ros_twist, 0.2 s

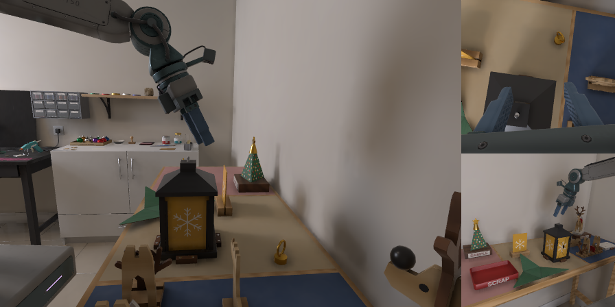R 522 136 257, 45 5 -89, 33 -94 11, 60. Camera 579 -365 327, 0 98 -20, 100 0 3

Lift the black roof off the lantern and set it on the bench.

twist: {linear: {x: -0.166, y: 0.040, z: -0.042}, angular: {x: 0.34, y: -0.24, z: -0.60}}
gripper: {position: 0.060}
